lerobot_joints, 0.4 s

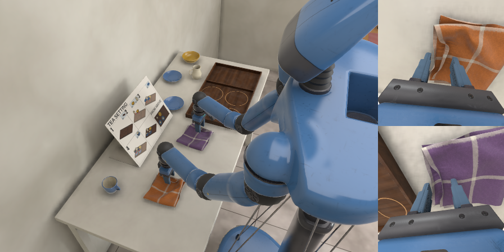R joints 28 22 65 -2 -86 -23, 510 -453 34, 0 -5 -100, 9 99 -5, 42. L joints -32 32 49 2 -80 33, 529 -75 32, 0 -5 -100, -2 100 -5, 42. Torso joints 767. Base. Camera 85 705 1306, 27 -64 -72, -93 -37 -2
{"right_j1.pos": 27.9, "right_j2.pos": 22.3, "right_j3.pos": 65.0, "right_j4.pos": -2.3, "right_j5.pos": -86.1, "right_j6.pos": -22.6, "right_grip.pos": 45, "left_j1.pos": -32.0, "left_j2.pos": 31.7, "left_j3.pos": 49.2, "left_j4.pos": 2.3, "left_j5.pos": -79.6, "left_j6.pos": 32.5, "left_grip.pos": 45, "t1.pos": 766.5, "forward.pos": 0.0, "left.pos": 0.0, "turn_left.pos": 0.0}

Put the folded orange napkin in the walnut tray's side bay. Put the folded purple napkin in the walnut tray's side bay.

{"right_j1.pos": 26.3, "right_j2.pos": 20.4, "right_j3.pos": 75.0, "right_j4.pos": -2.4, "right_j5.pos": -94.3, "right_j6.pos": -21.3, "right_grip.pos": 45, "left_j1.pos": -30.7, "left_j2.pos": 28.0, "left_j3.pos": 62.6, "left_j4.pos": 2.3, "left_j5.pos": -89.3, "left_j6.pos": 31.6, "left_grip.pos": 45, "t1.pos": 766.5, "forward.pos": 0.0, "left.pos": -0.2, "turn_left.pos": 0.0}
